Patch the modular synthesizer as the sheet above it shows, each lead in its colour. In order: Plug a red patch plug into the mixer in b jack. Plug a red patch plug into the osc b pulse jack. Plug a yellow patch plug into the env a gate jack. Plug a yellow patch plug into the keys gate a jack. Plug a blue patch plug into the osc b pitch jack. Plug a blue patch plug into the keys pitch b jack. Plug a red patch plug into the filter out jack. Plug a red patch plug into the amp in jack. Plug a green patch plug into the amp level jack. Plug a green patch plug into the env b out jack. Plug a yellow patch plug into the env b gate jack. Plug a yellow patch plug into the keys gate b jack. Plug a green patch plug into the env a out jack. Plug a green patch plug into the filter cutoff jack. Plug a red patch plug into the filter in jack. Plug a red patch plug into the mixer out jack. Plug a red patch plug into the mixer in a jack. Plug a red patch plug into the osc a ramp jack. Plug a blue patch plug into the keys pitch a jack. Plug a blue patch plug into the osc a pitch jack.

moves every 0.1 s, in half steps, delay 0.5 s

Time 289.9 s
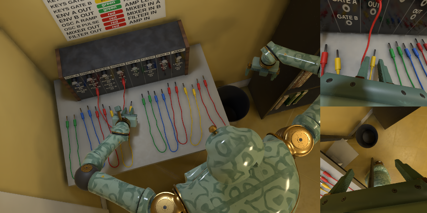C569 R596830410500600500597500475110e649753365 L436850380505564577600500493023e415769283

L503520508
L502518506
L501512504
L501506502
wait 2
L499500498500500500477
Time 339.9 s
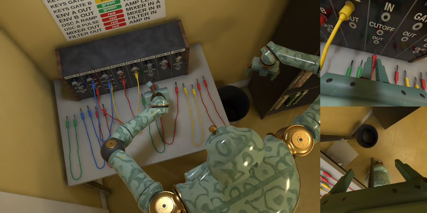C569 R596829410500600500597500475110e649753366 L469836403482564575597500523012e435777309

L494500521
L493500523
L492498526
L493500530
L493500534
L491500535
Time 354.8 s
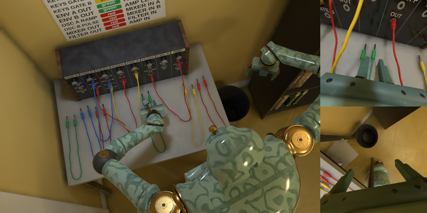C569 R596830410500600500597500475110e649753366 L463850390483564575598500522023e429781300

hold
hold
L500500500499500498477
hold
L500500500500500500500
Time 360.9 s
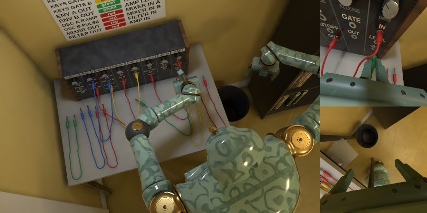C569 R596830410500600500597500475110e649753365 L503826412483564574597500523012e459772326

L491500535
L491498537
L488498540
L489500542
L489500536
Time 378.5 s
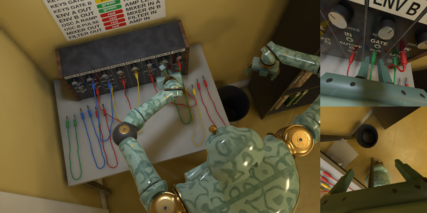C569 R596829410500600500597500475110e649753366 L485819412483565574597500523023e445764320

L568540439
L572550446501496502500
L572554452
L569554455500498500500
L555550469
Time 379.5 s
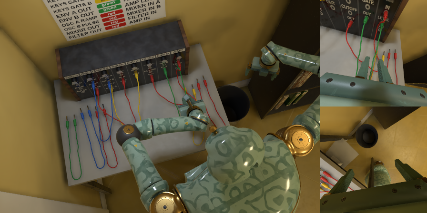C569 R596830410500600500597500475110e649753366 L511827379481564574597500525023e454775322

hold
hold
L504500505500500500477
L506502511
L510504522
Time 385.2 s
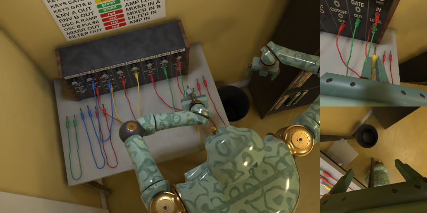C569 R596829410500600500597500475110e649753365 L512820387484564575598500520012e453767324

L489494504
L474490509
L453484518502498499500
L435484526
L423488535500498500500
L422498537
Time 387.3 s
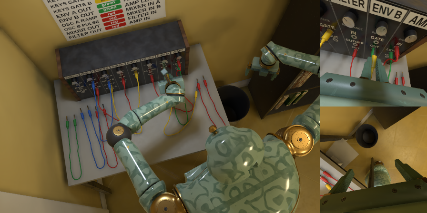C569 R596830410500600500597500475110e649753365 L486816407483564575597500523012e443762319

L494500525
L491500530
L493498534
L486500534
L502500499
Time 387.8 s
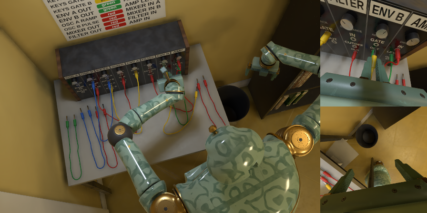C569 R596830410500600500597500475110e649753365 L485816411482564574597500523012e445763320

hold
hold
hold
hold
hold
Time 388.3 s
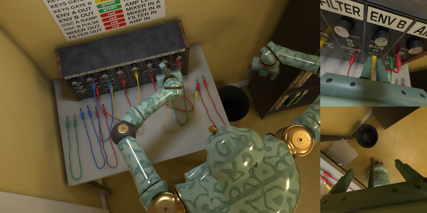C569 R596830410500600500597500475110e649753365 L484817415482565574597500523012e447763321

hold
L501500502
L500500506
L498500511
L498500518
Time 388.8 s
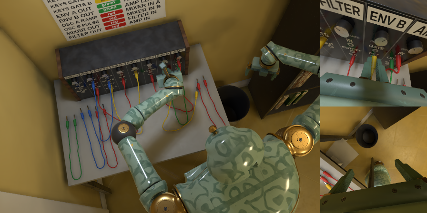C569 R596830410500600500597500475110e649753365 L484817415482564575597500524012e447763322

L495500523
L494500525
L493500530
L492500532500500500500
L495500529
L497500522
hold
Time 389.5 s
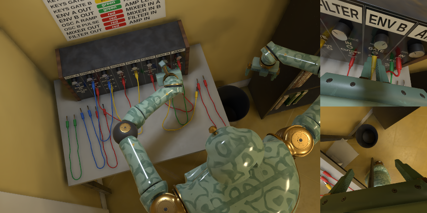C569 R596829410500600500597500475110e649753365 L484817418482565574597500524012e449764323

hold
hold
L498500518
L500500506
L503498497
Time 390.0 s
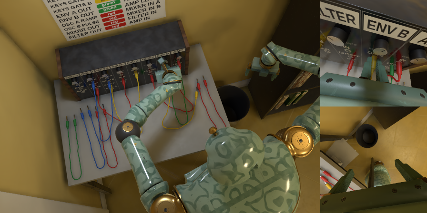C569 R596829409500600500597500475110e649753365 L483817420482565573597500524012e451764324

L504498494
hold
hold
hold
L505498496500502500511
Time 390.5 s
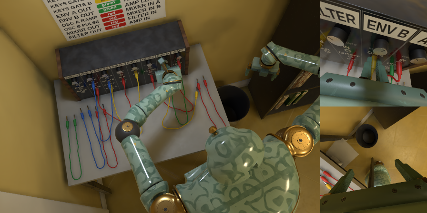C569 R596830410500600500597500475110e649753365 L483817420481565574597500524012e450764323

hold
L502498495
hold
L499498498
L500492494
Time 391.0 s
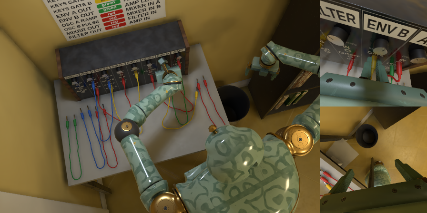C569 R596830410500600500597500475110e649753365 L483817420482565574597500524018e450764323

L504482486
L507470470
L514462453
L525470438499504498500
L537484428500508500500
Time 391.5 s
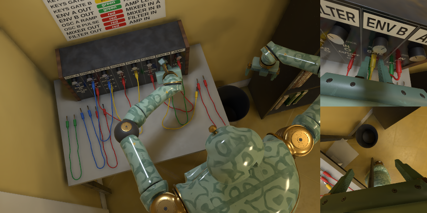C569 R596830410500600500597500475110e649753365 L484816419482565574597500523023e449763323

L549510426500512500500
L560534427500516500500
L569552430499518498500
L570558432499520498500e506534500
L570562434500522500500
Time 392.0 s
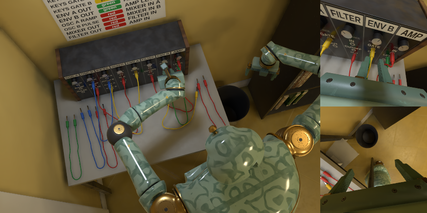C569 R596830410500600500597500475110e649753365 L489810407484565575598500521023e443759319

L570564434500522500500
L568562439500520500500
L563560449500518500500
L552558472500514500500
L537558496498510501500
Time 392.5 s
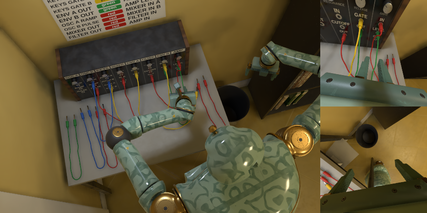C569 R596830410500600500597500475110e649753365 L505822389497565576600499504023e442767318

L522552522
L512544534499502498500
L505530532
L503518520
L499508511
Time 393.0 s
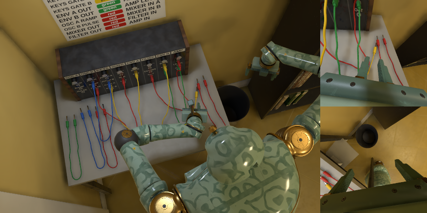C569 R596829410500600500597500475110e649753365 L520838379508565576599500490023e449779319

hold
hold
hold
L500502506500502500497
L501508516
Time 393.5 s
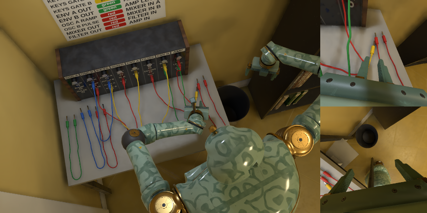C569 R596830410500600500597500475110e649753365 L521846386509565576599499489023e454782320

L500514530
L501520540
L500524544
L502528544500502500500
L501528534
L501526523
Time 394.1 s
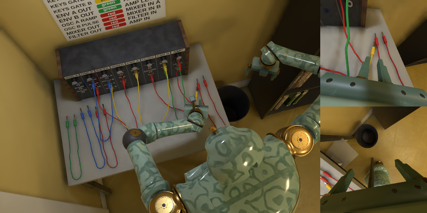C569 R596830410500600500597500475110e649753365 L521848389510565576599499488020e455782321

L500518513
L499512504
L500506500
hold
hold
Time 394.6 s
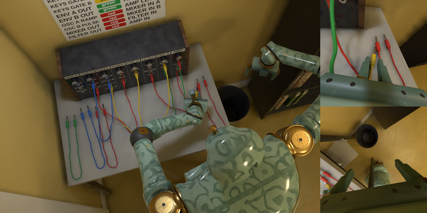C569 R596830410500600500597500475110e649753365 L522855399510565575599499487020e462785323

L500500500500500500479
hold
hold
hold
L501500497
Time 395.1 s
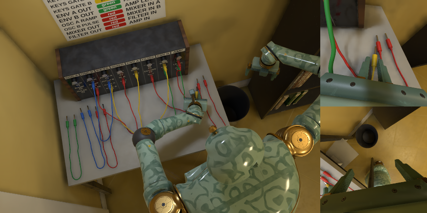C569 R596830410500600500597500475110e649753365 L522856400510565576599500487020e463786322

L500492494
L500482487
L497466480
L497452472
L495432468
L496418470e465448503
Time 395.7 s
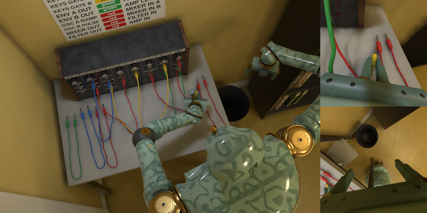C569 R596830410500600500597500475110e649753365 L522856400510565576599500487012e463785322

L496406476
L497400484
L497396491
L497396497
L496398508503498501500
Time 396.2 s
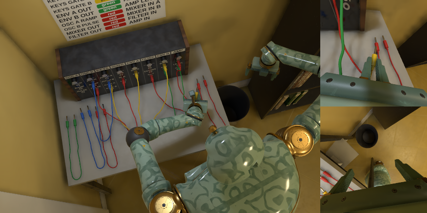C569 R596830410500600500597500475110e649753365 L521844393510565576599499487012e455778322

L494404519506494500500
L492416526510490499500
L491430529513486500500
L493450523513488500500
L496468518510492499500
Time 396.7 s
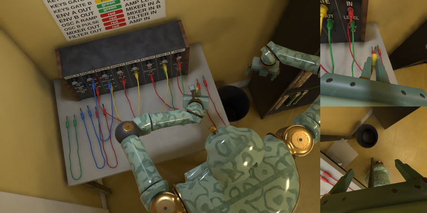C569 R596830410500600500597500475110e649753365 L520819390510565576599499487012e449760323

L497484510
L499494503502498499500
hold
hold
L486502496
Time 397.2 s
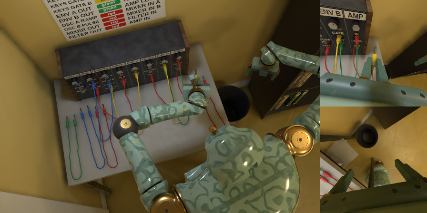C569 R596830410500600500597500475110e649753365 L518801396503558582600500496012e451753324

L468504492498498501500
L443508488498496501500
L424512482498494501500
L406516479498492501500
L395516477496492499500
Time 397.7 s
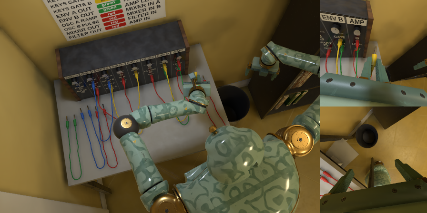C569 R596830410500600500597500475110e649753365 L518800397502556583600499498012e450753324

L390516476496492499500
L390516476496492501500
L392518476498492501500
L391518478498492501500e447496431
L390518476496492499500
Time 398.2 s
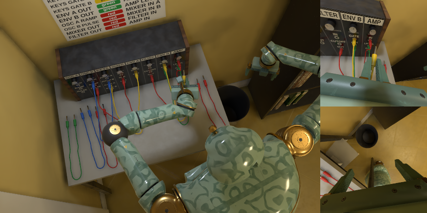C569 R596830410500600500597500475110e649753365 L499803394498558582600500502012e435754314

L390516476496492499500
L390518476496492501500
L391516478498492501500
L390516476496492499500
L392518476496492499500
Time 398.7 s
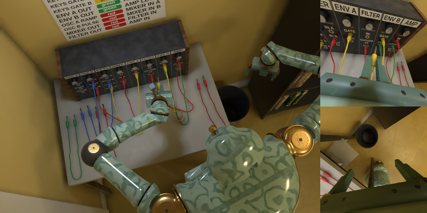C569 R596829410500600500597500475110e649753365 L471807388493560580600499509012e420754297

L392516476498492501500
L395518477498492501500
L404524480498494501500
L419534485496494501500
L442550492
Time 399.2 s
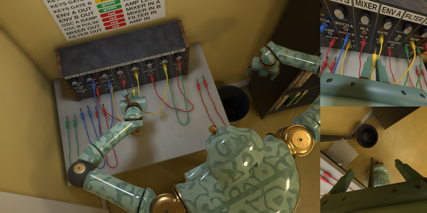C569 R596830410500600500597500475110e649753365 L442812382488563577599499516012e412754280

L465562497
L484574501500498500500
L495578504
L501578510
L503572514
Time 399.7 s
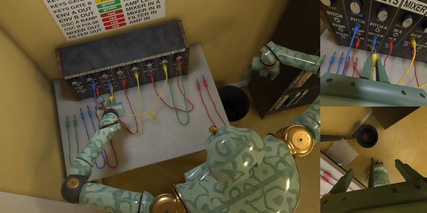C569 R596829410500600500597500475110e649753365 L417819378483565574598500522012e410756272

L507556525
L512540534
L514524542
L517512543
L516504535
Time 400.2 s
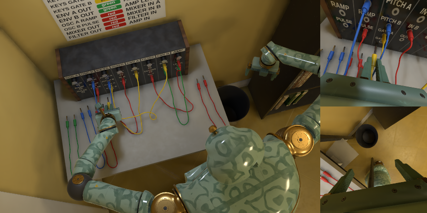C569 R596829410500600500597500475110e649753365 L414838380483565574597500523012e413768277

L510502522
L506500511
hold
hold
hold
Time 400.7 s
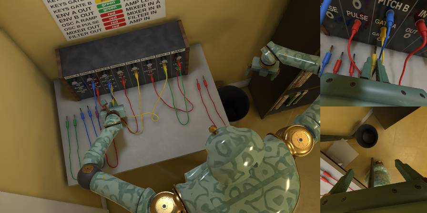C569 R596829410500600500597500475110e649753366 L418846389483565574597500523012e418773287

L498500505
L495500510
L494500515
L492498520
L491498522502498499500
L494500525
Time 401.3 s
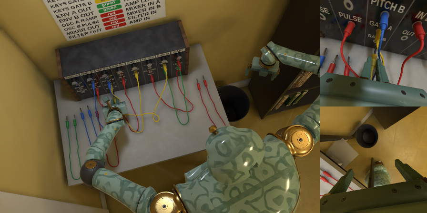C569 R596830410500600500597500475110e649753366 L418846391483565574597500523012e419773289

L494502525
L493502528
L493502528
L491502530498500501500
L491502535
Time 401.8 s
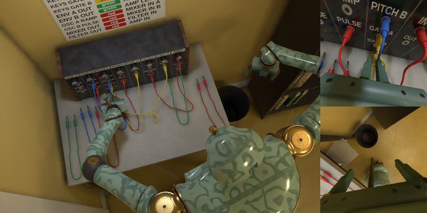C569 R596829410500600500597500475110e649753366 L417846396483564575597500523012e421773293

L490504537
L490504533
L493504528
L494504525
hold
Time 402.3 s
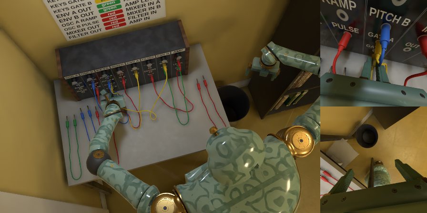C569 R596829409500600500597500475110e649753366 L415846400483565574597500523013e425771300

L494504521
L496504518
L498504507
L501504497
L502502495
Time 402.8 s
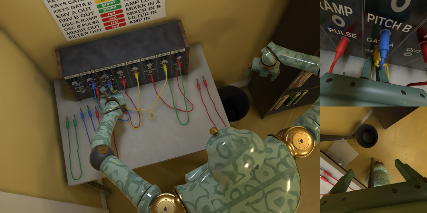C569 R596829409500600500597500475110e649753366 L415846403483565574597500523012e427771302

hold
hold
L503502497499500498511
hold
hold
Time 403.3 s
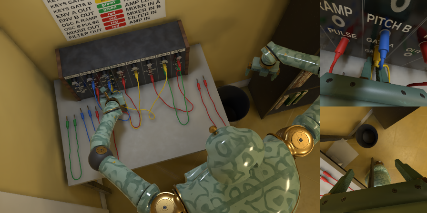C569 R596830410500600500597500475110e649753365 L415846403482564575597500523012e425772300

hold
hold
L503494497
L505484490
L509470476
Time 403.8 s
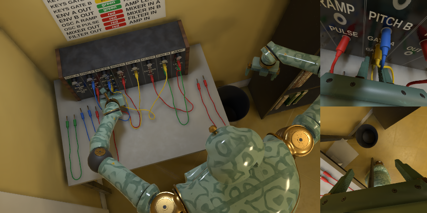C569 R596829410500600500597500475110e649753366 L415846402483564575597499523023e425772299

L511458458501500502500
L515448438
L516444423
L515442419
L507440422500500500504
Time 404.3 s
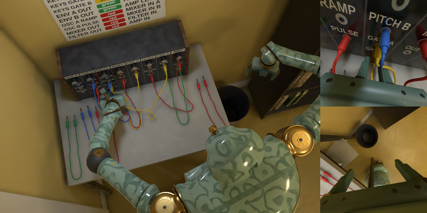C569 R596830410500600500597500475110e649753365 L416845401483564575597499523023e422770296

L491438431500498500500
L471442440499496498500
L448458448499494498500
L431478452498494501500
L418502452498494501500
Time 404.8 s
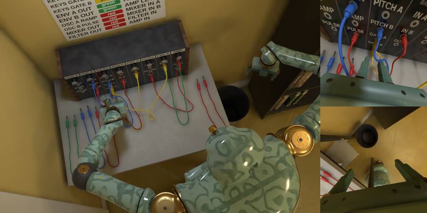C569 R596829410500600500597500475110e649753365 L419832383482564575597500523025e412762277

L414520451500492500500
L413536449500492500500
L415544449500492500500
L417550450500492500500
L420552451500492500500
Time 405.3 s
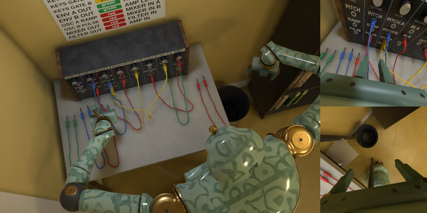C569 R596830410500600500597500475110e649753366 L407822369479565573596500527027e408756262

L424552458500492500500
L430552469500494500500
L445548487500496500500
L458542500498496501500
L476530510
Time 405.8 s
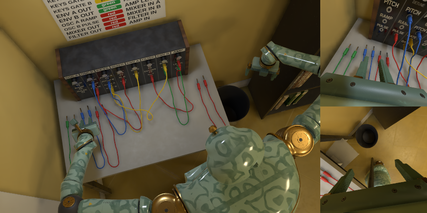C569 R596829410500600500597500475110e649753365 L385832357475565572594500534027e408759255

L489518512
L496506508
L499502503
hold
hold
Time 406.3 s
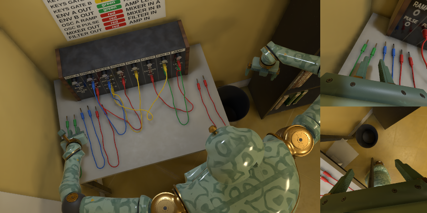C569 R596829410500600500597500475110e649753365 L370845352472565570593500538027e409765261

L500502506
L496508514
L494516525500498500500
L489522536
L490526539500498500500
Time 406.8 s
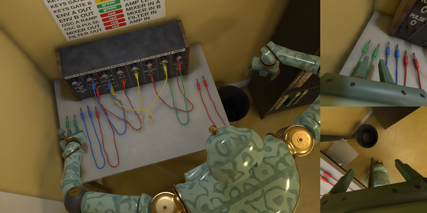C569 R596829410500600500597500475110e649753366 L369846354471565570593500538027e409766263

L491528535
L492528526500498500500
L493524517
L494518508
L497510503
